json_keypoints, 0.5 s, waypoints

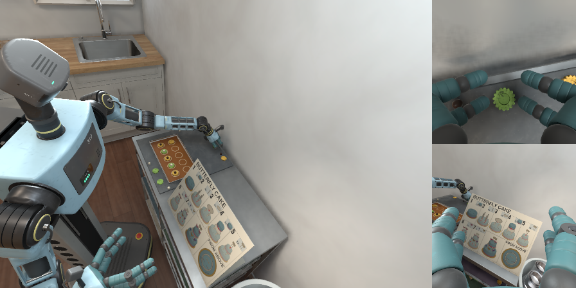R 329 -267 399, 64 77 -7, 76 -60 26, 112, tips 19 -66 131, 19 66 131, -19 66 131, -19 -66 131. L 615 502 39, 56 18 -81, 30 -95 0, 35, tips 19 26 110, 19 -25 110, -19 -26 110, -19 26 110. Base. Camera 455 -445 988, 10 70 -71, 99 -1 14
{"right": {"points": [252.9, -358.9, 408.1, 279.4, -227.1, 382.2, 378.9, -306.2, 416.7], "thumb": [18.6, -65.8, 131.2], "index": [18.6, 65.7, 131.2], "middle": [-18.6, 65.7, 131.2], "ring": [-18.6, -65.7, 131.2]}, "left": {"points": [548.0, 480.9, 135.8, 623.7, 476.0, 38.8, 607.1, 528.3, 38.7], "thumb": [18.6, 25.6, 110.1], "index": [18.6, -25.4, 109.7], "middle": [-18.6, -25.7, 109.9], "ring": [-18.6, 25.5, 110.1]}, "base": [0.0, 0.0, 0.000]}

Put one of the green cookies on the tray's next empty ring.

{"right": {"points": [254.1, -359.4, 408.2, 280.6, -227.6, 382.4, 380.1, -306.7, 417.0]}, "left": {"points": [549.8, 480.9, 121.7, 625.6, 476.1, 24.8, 609.1, 528.1, 24.7], "thumb": [18.6, 25.3, 109.6], "index": [18.6, -25.2, 109.4], "middle": [-18.6, -26.2, 110.1], "ring": [-18.6, 25.5, 109.8]}, "base": [-0.1, 0.0, 0.000]}
